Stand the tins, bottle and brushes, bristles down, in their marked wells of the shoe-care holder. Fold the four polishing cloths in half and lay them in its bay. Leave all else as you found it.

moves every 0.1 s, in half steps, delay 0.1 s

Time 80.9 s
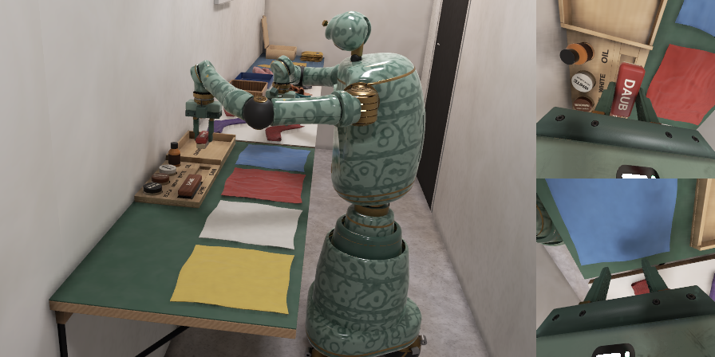C521 R523643756500600500401500512054e544606822 L459636674500600500599500488035e504596619

hold
hold
L501506498
L501518498
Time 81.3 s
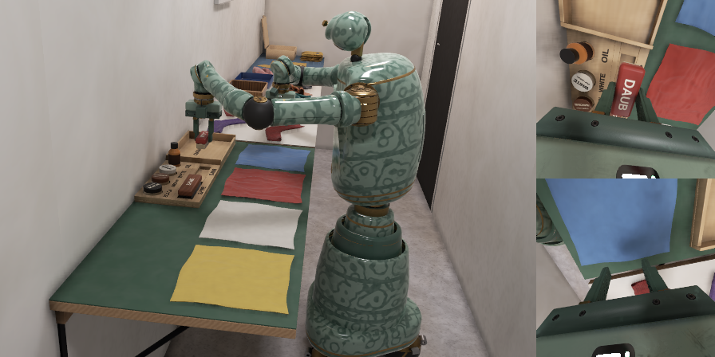C521 R523643756500600500401500512054e544606822 L459636674500600500599500488035e504597619

L501528498
L501536498
L501544496
L501548496
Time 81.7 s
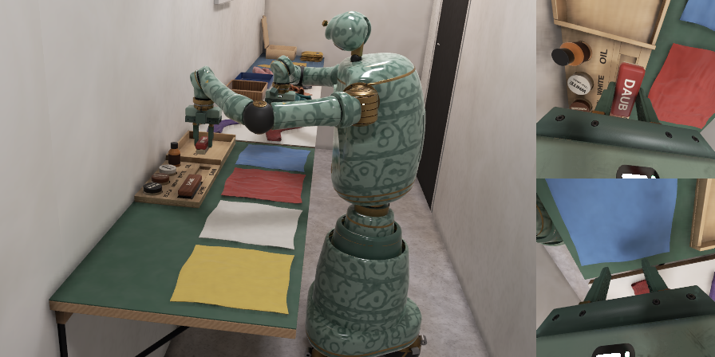C521 R523643756500600500401500512054e544606822 L459643674500600500599500488035e504602618

L501546496
L501542498
L501532498499498502500
L501522498
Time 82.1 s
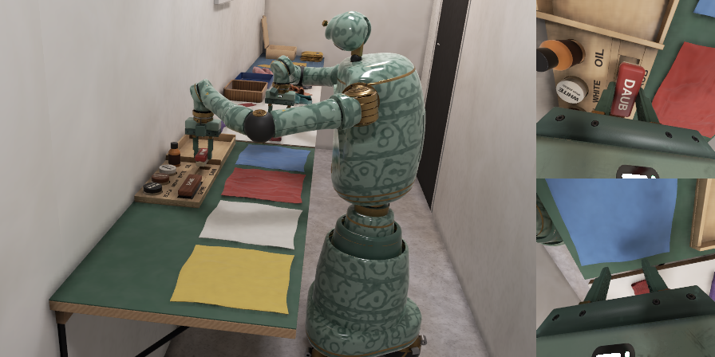C521 R523643756500600500401500512054e544606822 L458652673500600500599500489035e505607618

hold
hold
L500498500
hold
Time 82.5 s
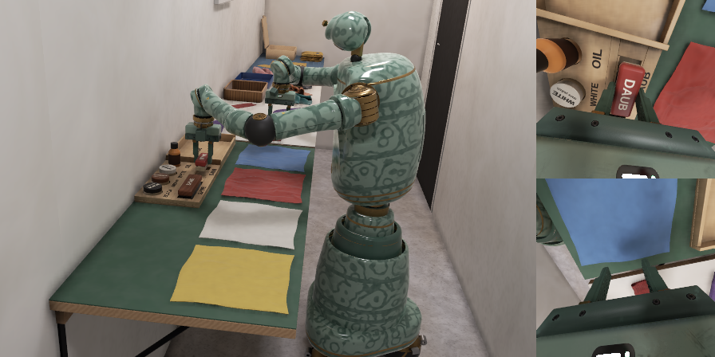C521 R523643756500600500401500512054e544606822 L458655673500600500599500489035e506608618

hold
L500502500
L500506500
L501510498
L501510498
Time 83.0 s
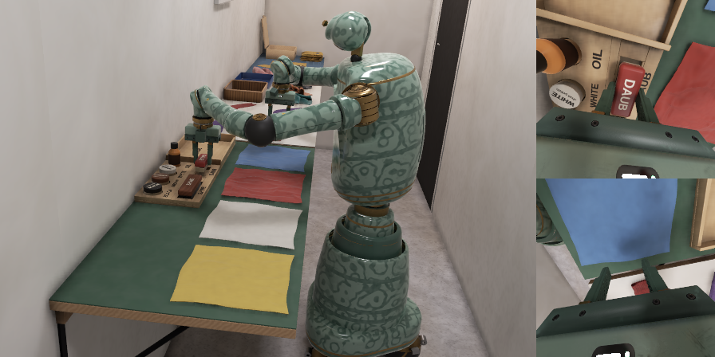C521 R523643756500600500401500512054e544606822 L458656673500600500599500489035e506609618

L501510498
L500510500
L500510500
L500510500
